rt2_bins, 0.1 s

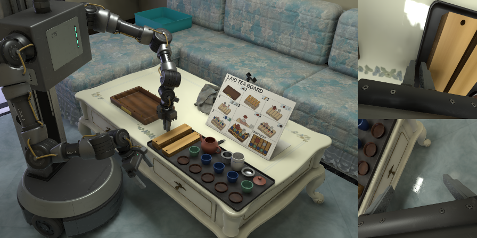R 558 -189 548, 47 14 -87, 13 -99 -9, 110. L 488 229 494, -1 0 -100, 87 -49 -1, 12. Base. Camera 1032 -1145 1505, -28 79 -54, 94 33 0

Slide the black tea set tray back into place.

0 128 128 128 128 128 128 0 128 128 123 128 128 128 228 128 128 128
